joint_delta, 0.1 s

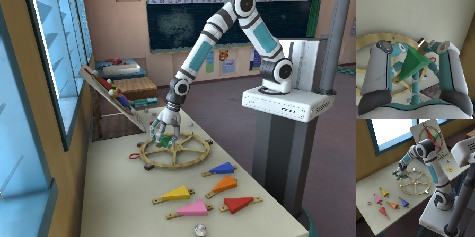R joints 21 31 113 0 16 62, 598 -204 135, 33 -13 -94, 10 -98 17, 62, tips 0 -39 147, 37 -12 147, 23 32 147, -23 33 147, -38 -13 147. Torso joints 705. Base. Camera 1126 566 610, -58 -72 -37, -77 64 -5

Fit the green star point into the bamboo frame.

R541486524496493317499t500500500i500500500m500500500r500499500l500500500 B500500500
